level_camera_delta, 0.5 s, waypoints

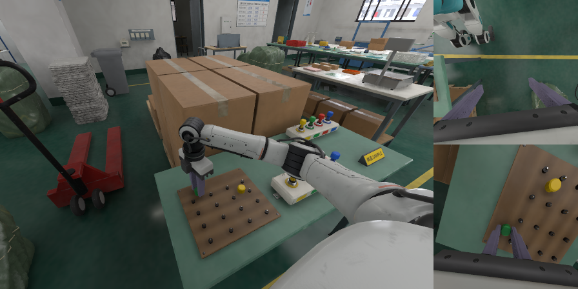R -70 506 407, 0 100 0, 66 0 -76, 28. L -479 247 0, 0 100 0, -82 0 -58, 128. Base. Camera 528, 0 59 81, 100 0 0

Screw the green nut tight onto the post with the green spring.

R542441505500479500494 L500500500 B500500500
